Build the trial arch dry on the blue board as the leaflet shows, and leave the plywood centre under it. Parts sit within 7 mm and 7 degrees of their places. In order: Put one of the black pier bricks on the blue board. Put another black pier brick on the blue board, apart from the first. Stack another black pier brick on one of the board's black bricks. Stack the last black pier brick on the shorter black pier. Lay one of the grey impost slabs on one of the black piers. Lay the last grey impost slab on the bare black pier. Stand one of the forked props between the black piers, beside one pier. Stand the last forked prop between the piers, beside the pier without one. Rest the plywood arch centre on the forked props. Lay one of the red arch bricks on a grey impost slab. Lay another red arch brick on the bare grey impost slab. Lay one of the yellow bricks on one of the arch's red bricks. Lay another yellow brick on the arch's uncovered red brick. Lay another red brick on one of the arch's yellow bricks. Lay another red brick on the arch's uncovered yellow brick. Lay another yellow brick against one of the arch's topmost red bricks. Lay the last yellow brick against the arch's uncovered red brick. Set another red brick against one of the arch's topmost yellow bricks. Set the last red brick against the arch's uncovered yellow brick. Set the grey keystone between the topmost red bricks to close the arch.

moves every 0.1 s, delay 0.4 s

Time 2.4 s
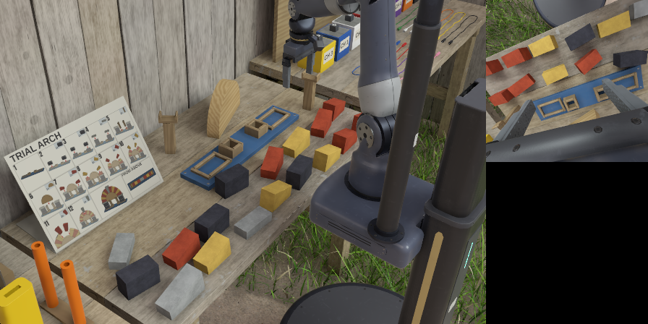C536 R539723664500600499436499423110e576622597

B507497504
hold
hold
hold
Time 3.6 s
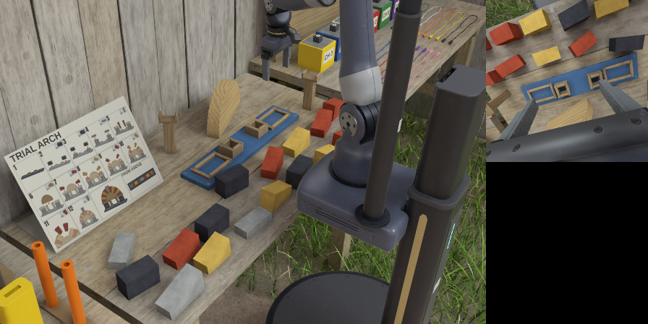C536 R524723672500600499440499420096e564622611

R482518463500517501500
R482518464500518501500
R482519463500518500500
R483518464499518500500
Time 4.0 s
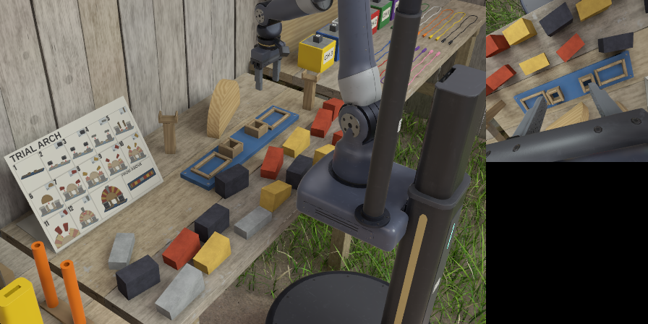C536 R517729661500600499430500429070e562622608

R483519463499518501500
R484518464500518501500
R483518463500518501500
R483519463499518501500
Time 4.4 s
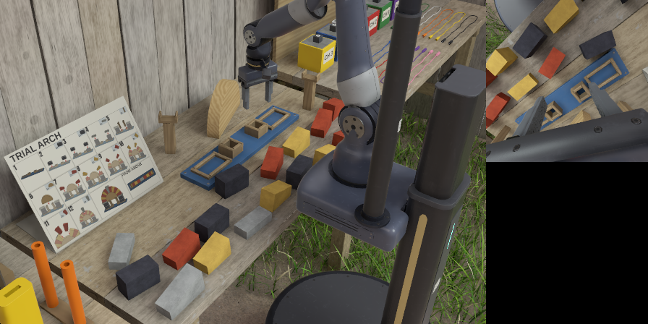C536 R509737644500600500413500450070e558622605

R484519464499518500500
R484519464500518500500
R484519464500518501500
R484519464499518501500
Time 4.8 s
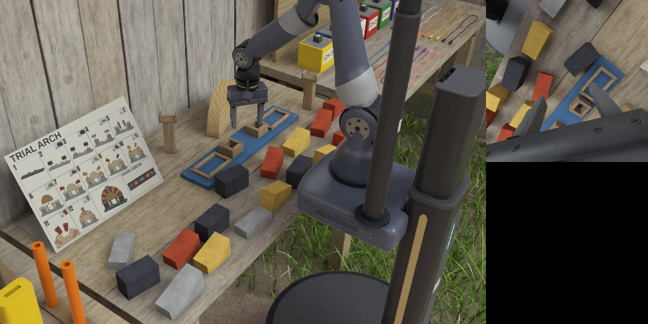C536 R501745628499600500403499475070e552623602

R485519464499518501500
R484519464499518500500
R485519464499518500500
R484520464500518501500
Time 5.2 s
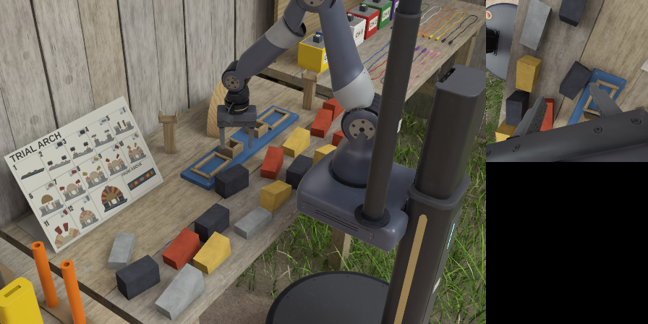C536 R494754612500600500400500502070e543626599

R485521464500518501500
R485521464499518501500
R485521465499517500500
R486521468499513500500
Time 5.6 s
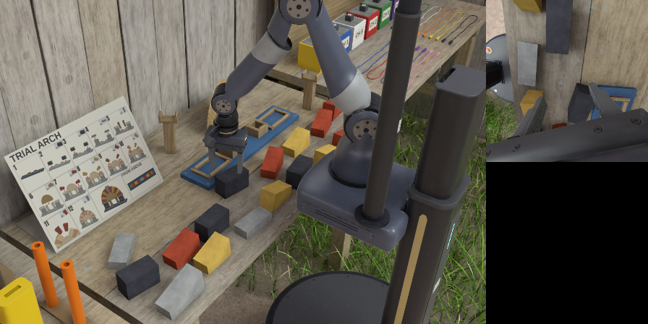C536 R487762597500600500404500529070e532631593

R488521471500509500500
R492518480500505501500
R496513489499502501500
R499506495
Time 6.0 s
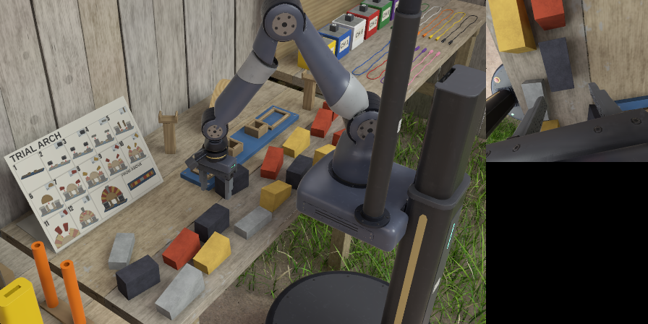C536 R480772581500600500415500553070e522638585

hold
R501499500500500500500
hold
hold
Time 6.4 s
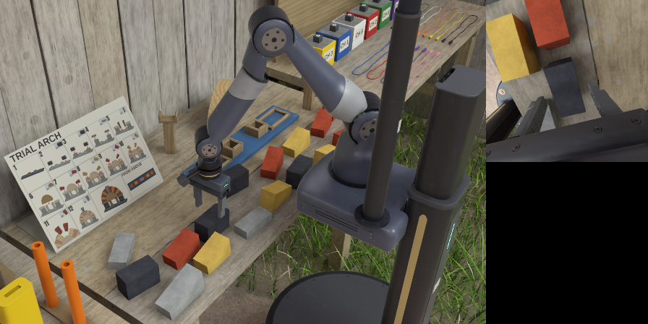C536 R477779574500600500419500558070e515645579

R501500501
hold
hold
R502499501
hold
R501499501
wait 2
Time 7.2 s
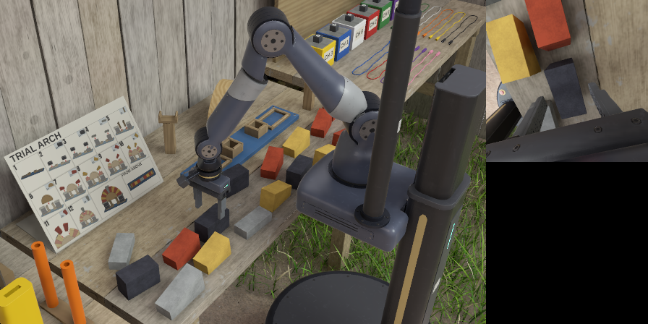C536 R477780573500600499419500558070e514645579

R502508501
R503518502500501500500
R504527502
R503529502
R502526502
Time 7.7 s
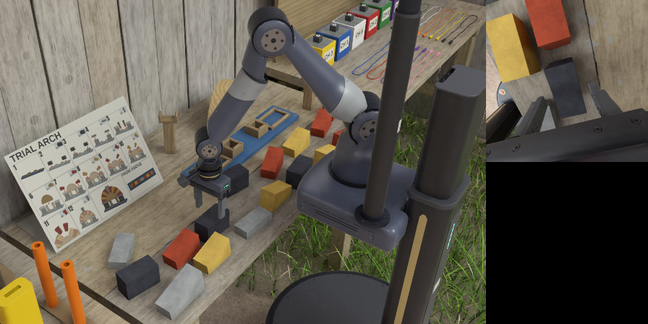C536 R477780573500600499419500558070e514645579

R501518501
R501511500
R501505500
R501502500
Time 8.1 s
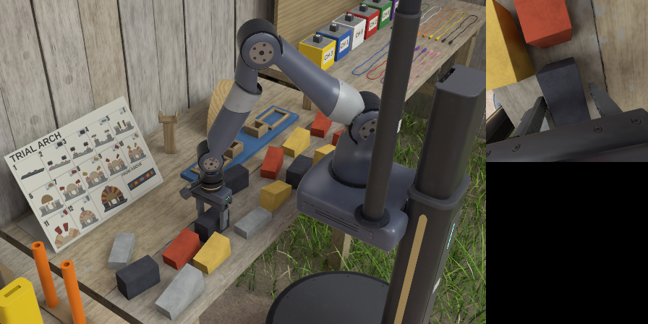C536 R478791574500600500419500559070e508653578

R501500500
hold
R501499500500500500471
hold
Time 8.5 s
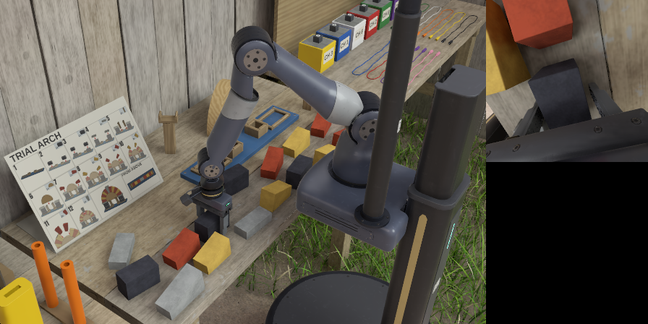C536 R478796574500600500419500559070e505657578

hold
hold
hold
hold
hold
